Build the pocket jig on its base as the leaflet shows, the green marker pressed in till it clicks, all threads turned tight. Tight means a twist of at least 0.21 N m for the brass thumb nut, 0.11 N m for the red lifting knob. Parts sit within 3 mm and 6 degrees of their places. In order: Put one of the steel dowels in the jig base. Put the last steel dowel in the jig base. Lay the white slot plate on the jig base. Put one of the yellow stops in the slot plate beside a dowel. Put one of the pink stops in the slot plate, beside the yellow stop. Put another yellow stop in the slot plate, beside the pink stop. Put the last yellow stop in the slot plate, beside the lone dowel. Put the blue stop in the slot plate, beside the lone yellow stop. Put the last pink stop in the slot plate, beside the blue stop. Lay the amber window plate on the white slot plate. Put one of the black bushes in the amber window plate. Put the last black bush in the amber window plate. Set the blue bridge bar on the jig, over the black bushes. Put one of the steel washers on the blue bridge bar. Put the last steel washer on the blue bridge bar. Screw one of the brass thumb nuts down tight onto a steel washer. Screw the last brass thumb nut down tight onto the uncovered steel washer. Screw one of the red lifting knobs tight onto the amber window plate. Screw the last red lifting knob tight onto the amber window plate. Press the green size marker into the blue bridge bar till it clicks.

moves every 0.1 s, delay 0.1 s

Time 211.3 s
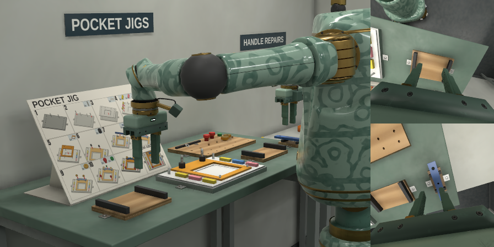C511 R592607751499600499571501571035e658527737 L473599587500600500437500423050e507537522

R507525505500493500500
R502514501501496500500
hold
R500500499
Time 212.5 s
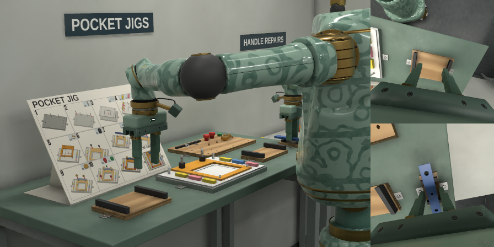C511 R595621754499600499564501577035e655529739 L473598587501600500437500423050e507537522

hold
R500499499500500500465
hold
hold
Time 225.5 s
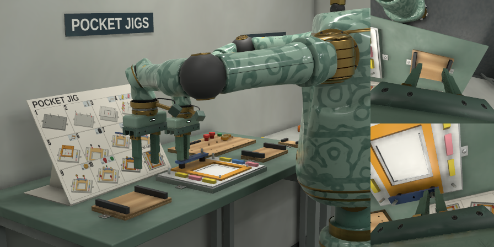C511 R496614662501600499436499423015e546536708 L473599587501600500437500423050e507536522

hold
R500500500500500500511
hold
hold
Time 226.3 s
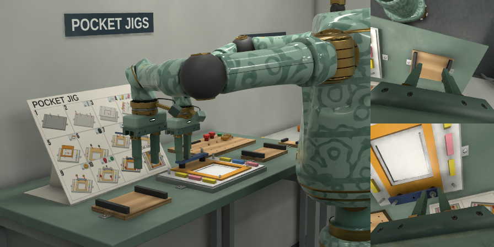C511 R496613662500600499436499423026e546534708 L473599587501600500437500423050e507536522

R503483542506500506500
R504490553506500507500
R504495556506500508500
R504497556506500508500
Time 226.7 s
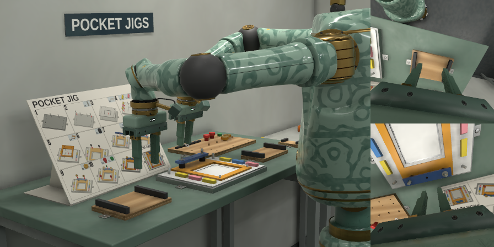C511 R497606678490599507436499423026e553527719 L473599587501600500437500423050e507537522

R504498555506500507500
R505499556507501507500
R504499556507501507500
R504499556506500507500
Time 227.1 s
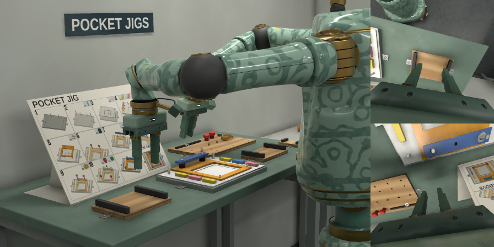C511 R498605702479596516436499423026e565528732 L473598587501600500437500423050e507537522

R505500555506500507500
R505501555507500508500
R504504553507500508500e526505514
R503515544506500508500
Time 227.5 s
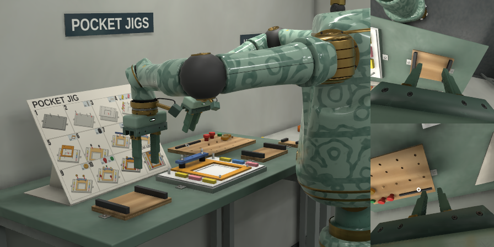C511 R500605726468591525436499423026e579530741 L473598587501600500437500423050e507537522

R502525533506500507500
R501528519506500506500
R500524507504500505500
R500514501502500503500
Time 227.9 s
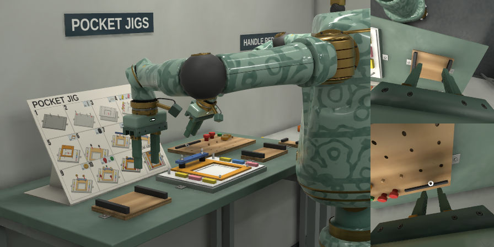C511 R501614741459585533436499423026e585536744 L473598587501600500437500423050e507537522

hold
R500500499
hold
hold
hold
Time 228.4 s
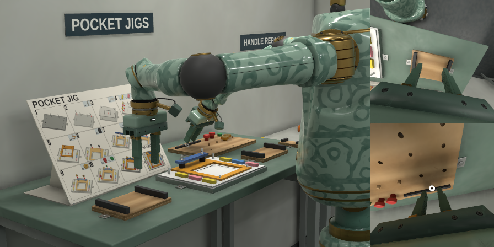C511 R501618742457584534436499423026e584538743 L473598587501600500437500423050e507537522

R498505502
R496509504500500501500
R495510505501500501500
R495508504
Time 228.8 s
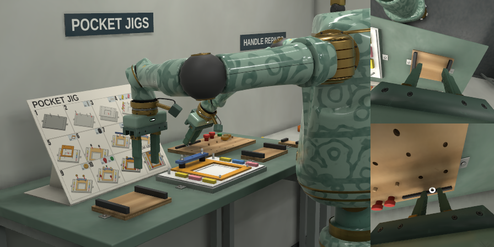C511 R500621743457583535436498423026e583539743 L473598587501600500437500423050e507537522

hold
hold
R500500500
hold
R500500500500500500474
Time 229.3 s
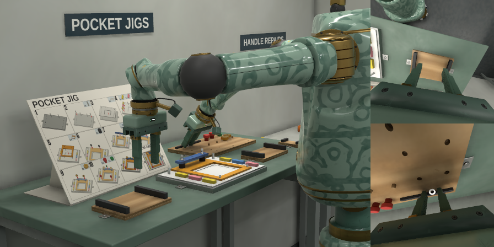C511 R499622744456583535436499423026e582541742 L473598587500600500437500423050e507537522

hold
hold
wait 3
R500498500
R502489496498500498500
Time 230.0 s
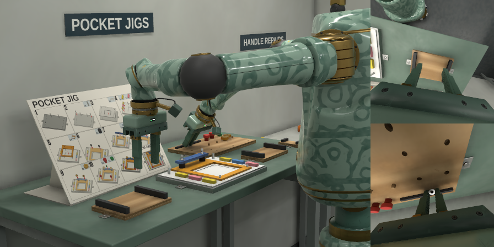C511 R499622744456583535436499423015e582541742 L473598587501600500437500423050e507537522

R503480488496500495500
R506478473494500493500e495483499
R508481458493500491500e490483496
R510485450492500490500e485485493
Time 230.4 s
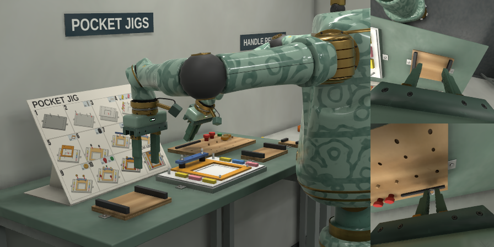C511 R500615736462588529436498423015e582536742 L473598587500600500437500423050e507537522

R510487446492500489500
R510488445492500490500
R510488444492500490500
R511490444492500490500
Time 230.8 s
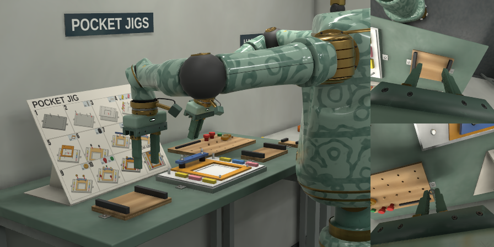C511 R504609713476595518436499423015e575530739 L473599587501600500437500423050e507537522

R511491445492500490500
R510493448492500490500
R509496453492500490500
R507503465493500491500
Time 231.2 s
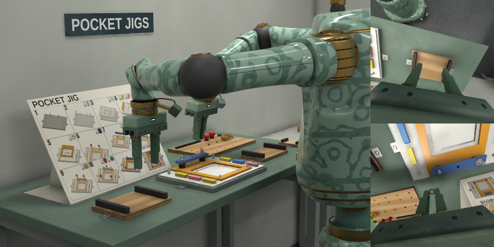C511 R509606690490599507436499423015e565527732 L473598587501600500437500423050e507537522

R505509479494500494500
R503507490496500497500
hold
hold
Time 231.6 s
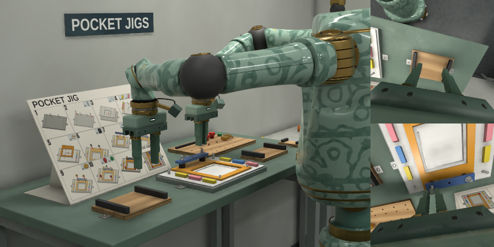C511 R510608682498600500436499423015e561529728 L473598587501600500437500423050e507537522

hold
R500504500
R500508500501500501500
R500508500
R501505500
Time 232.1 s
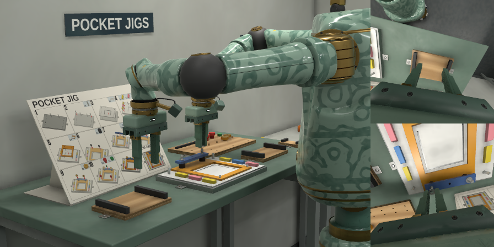C511 R510610682498600501436499423015e560530728 L473598587501600500437500423050e507537522

R501504500
R501505500
R500506500
R500507500
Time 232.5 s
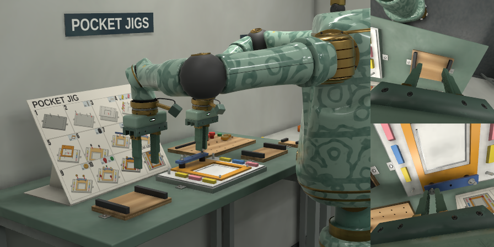C511 R510612682497600501436499423015e560531727 L473598587501600500437500423050e507537522

R500506500
R501505500
hold
hold
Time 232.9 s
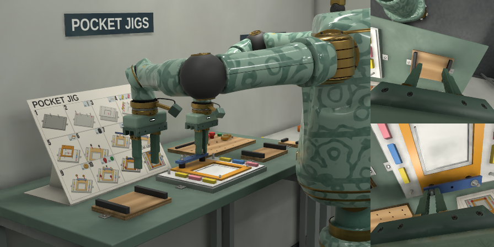C511 R510615682497600501436499423015e560533727 L473598587501600500437500423050e507537522

hold
R500501500500500500526
R501500500
R501500500
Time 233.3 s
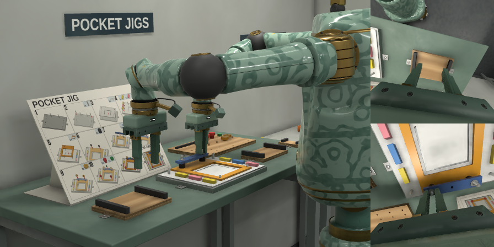C511 R510615682497600501436499423017e560533727 L473598587501600500437500423050e507537522

R501498501500499500500
R501488503500492499500
R502477507500484499500
R507476521500476500500
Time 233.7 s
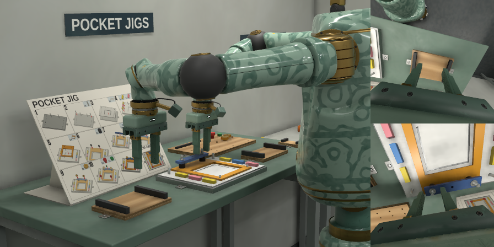C511 R510613682498600501440499420041e560532728 L473599587501600500437500423050e507537522

R511481536501470499500
R514489547501467499500
R515495551500466499500
R515498552500466499500
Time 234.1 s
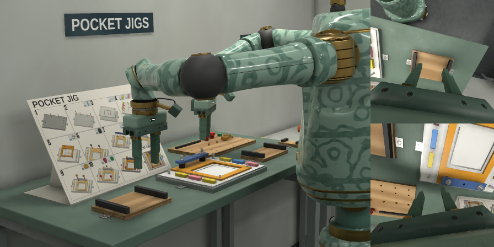C511 R514605696497600500477499403041e571530737 L473598587501600500437500423050e507537522

R515499551501466499500
R515500551501466499500
R515500551501466499500
R515499552501466499500
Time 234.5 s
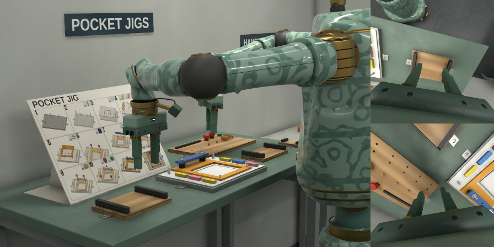C511 R521604718498600499528499404041e587533745 L473598587501600500437500423050e507537522

R515500552501466499500e524501507
R515500551501466499500
R515500550501467499500
R515502551501466500500
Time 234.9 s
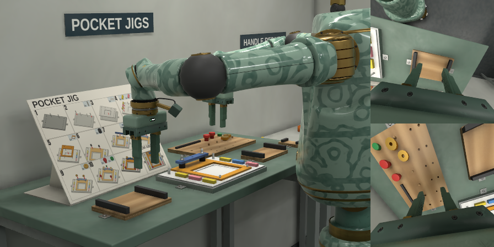C511 R527604741499600498571500429041e597534748 L473598587500600500437500423050e507537522

R515505550500466500500
R513514542500466500500
R509524532501467500500
R505527519501472500500
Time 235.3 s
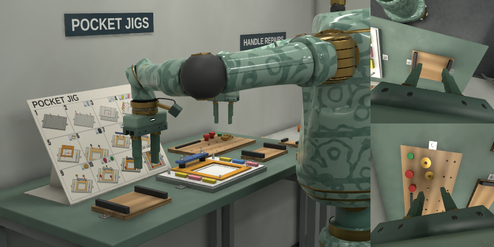C511 R533607762499600498596500472041e602537749 L473598587500600500437500423050e507537522

R502524507501479500500
R500514501501488500500
hold
hold
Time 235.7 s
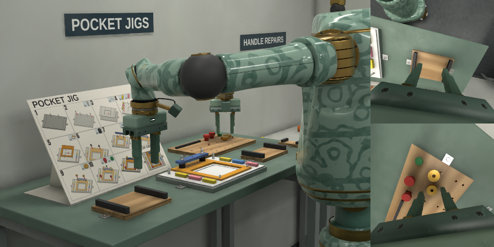C511 R534617767500600498600501504041e601542748 L473598587501600500437500423050e507537522

hold
hold
R500505500
R501510500
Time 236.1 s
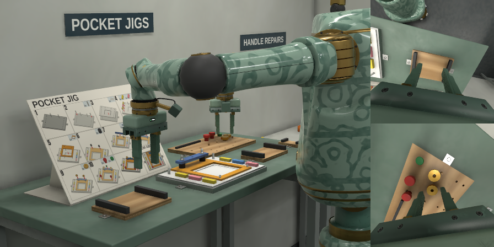C511 R534617767499600499600501504041e601542748 L473598587501600500437500423050e507537522

R501512499
R500510499
hold
hold
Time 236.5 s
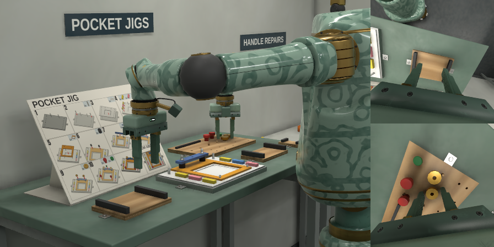C511 R534622767500600499600501504041e600543748 L473598587501600500437500423050e507537522

hold
R500500500500500500460
hold
hold
hold
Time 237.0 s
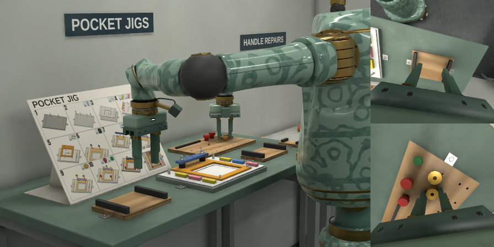C511 R534622767500600499600501504029e599544747 L473598587501600500437500423050e507537522

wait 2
R500493498500496500500e502494501
R499481494500488500500e504490502
R494476482500480500500e502490502
R487479466500472500500
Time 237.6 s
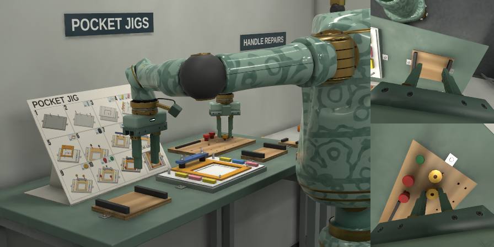C511 R534619766499600499599501512029e600542748 L473598587501600500437500423050e507537522

R483485454500468500500
R480489449500466500500
R480492447500466500500
R481493448500467500500
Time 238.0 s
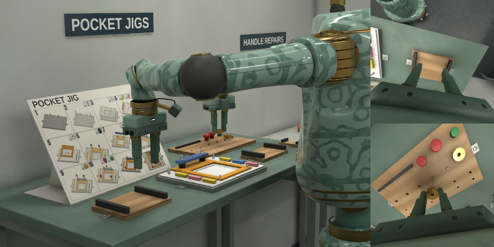C511 R527612748499600499584501555029e597540747 L473598587501600500437500423050e506537522

R481493448499467500500
R480493448499467500500
R480493447500466500500e469499487
R481493447500466500500
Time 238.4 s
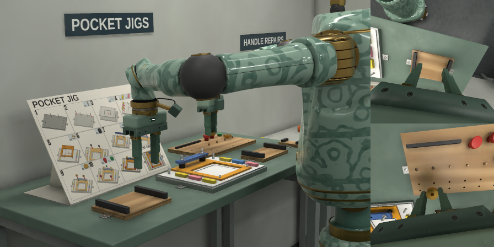C511 R519609725500600499547501589029e587541744 L473598587501600500437500423050e506537522

R481493447500467500500
R481494447500467500500
R480494447499467500500
R481494447499467500500
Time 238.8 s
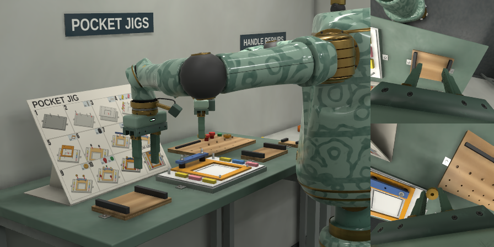C511 R510606703500600500497500600029e572542736 L473599587501600500437500423050e507536522

R481494447500467500500
R481494447500466500500
R482495450500467500500
R483498453499467500500
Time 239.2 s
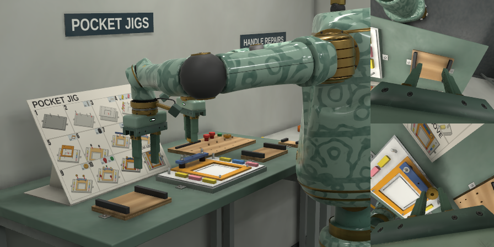C511 R501604680501600499449501586029e558543723 L473598587500600500437500423050e507536522

R487503462499470501500
R492508475500476501500
R496509488500485500500
R499505496500493500500
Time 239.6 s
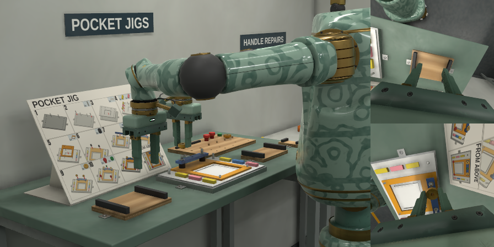C511 R495605664501600499417501556029e549547711 L473599587501600500437500423050e507536522

hold
R501499500
hold
R500501500
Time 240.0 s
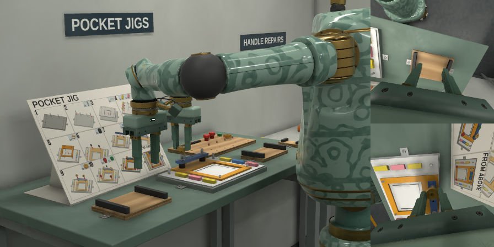C511 R495607663501600499414501550029e549548710 L473598587501600500437500423050e507536522

R500505500499500500500
R500507500
R500505500
R501504500
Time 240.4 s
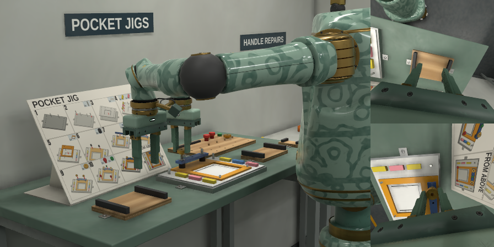C511 R495609663501600498414502550029e549550709 L473599587501600500437500423050e507536522

R501504500
R501505500e500500500
R500505500
R500504500
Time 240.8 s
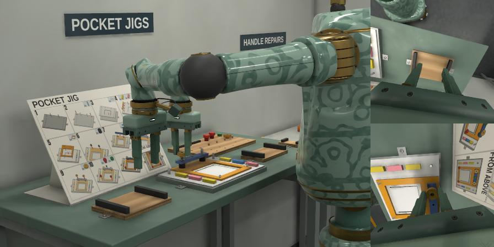C511 R495611663501600498414502550029e549551709 L473598587501600500437500423050e507536522

hold
hold
R501500500500524500500
R501500500500549500500
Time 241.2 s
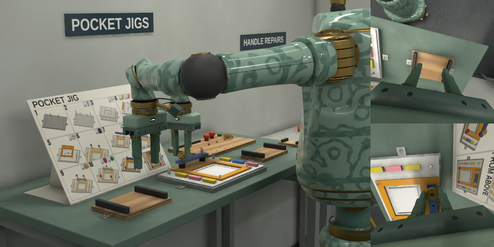C511 R495612662501600498416502554029e549551709 L473598587501600500437500423050e507536522

R501500500500558500500
R501500500500559500500
R501500500500559500500
R501500500500559500500e497487500
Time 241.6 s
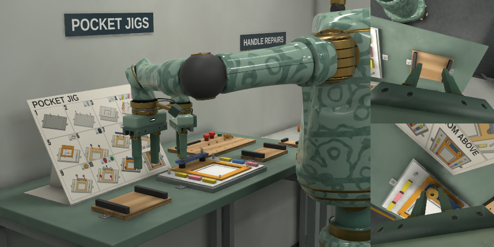C511 R495612662501600498486502599029e548548710 L473599587501600500437500423050e507536522

R501500500500559500500
R501500500500559500500
R501500500500559500500
R501500500500559500500
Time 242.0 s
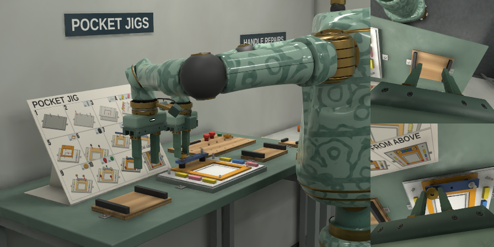C511 R495612662500600498568501573029e548542710 L473599587501600500437500423050e507536522

R500500500500559500500e497486498
R500500500500559500500
R500500501500559500500
R500500501500559500500
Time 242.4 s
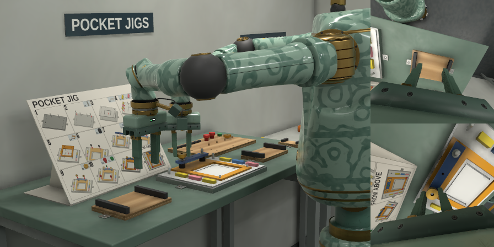C511 R495612662500600498600500494029e546537709 L473598587501600500437500423050e507537522

R500500501500559500500
R500500501500559500500e497485495
R500500501500559500500
R500500501500559500500
